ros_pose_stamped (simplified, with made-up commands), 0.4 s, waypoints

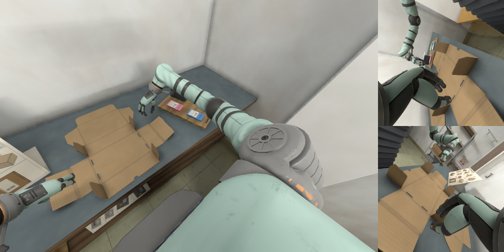R 552 -218 117, 1 10 -99, 4 99 10, 20, tips 13 23 104, 18 56 105, 3 56 105. L 430 166 113, 44 -6 -90, -4 100 -9, 20, tips 13 -23 104, 18 -56 105, 4 -56 105. Base. Camera 102 -53 591, 43 -45 -79, -66 -75 7
right_pose: {position: {x: 0.5522, y: -0.2176, z: 0.1167}, orientation: {x: 0.022, y: 0.998, z: 0.052, w: 0.004}}
right_gripper: {position: 0.0204}
right_thumb: {thumb_x: 0.0125, thumb_y: 0.0229, thumb_z: 0.1043}
right_index: {index_x: 0.0177, index_y: 0.0557, index_z: 0.1052}
right_middle: {middle_x: 0.0035, middle_y: 0.0561, middle_z: 0.1055}
left_pose: {position: {x: 0.4304, y: 0.1663, z: 0.1129}, orientation: {x: -0.027, y: 0.974, z: -0.038, w: 0.223}}
left_gripper: {position: 0.0197}
left_thumb: {thumb_x: 0.0126, thumb_y: -0.0234, thumb_z: 0.1041}
left_index: {index_x: 0.0176, index_y: -0.0557, index_z: 0.1052}
left_middle: {middle_x: 0.0035, middle_y: -0.0557, middle_z: 0.1055}
base: {forward: 0.0000, left: 0.0000, turn_left: 0.000}

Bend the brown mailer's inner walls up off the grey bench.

right_pose: {position: {x: 0.5079, y: -0.2885, z: 0.0957}, orientation: {x: 0.027, y: 0.994, z: 0.109, w: 0.003}}
right_thumb: {thumb_x: 0.0125, thumb_y: 0.0227, thumb_z: 0.1043}
right_index: {index_x: 0.0177, index_y: 0.0558, index_z: 0.1057}
right_middle: {middle_x: 0.0035, middle_y: 0.0556, middle_z: 0.1054}
left_pose: {position: {x: 0.4717, y: 0.2251, z: 0.1157}, orientation: {x: -0.037, y: 0.992, z: -0.080, w: 0.095}}
left_thumb: {thumb_x: 0.0127, thumb_y: -0.0236, thumb_z: 0.1041}
left_index: {index_x: 0.0177, index_y: -0.0558, index_z: 0.1057}
left_middle: {middle_x: 0.0035, middle_y: -0.0555, middle_z: 0.1054}
base: {forward: -0.0003, left: -0.0006, turn_left: -0.001}
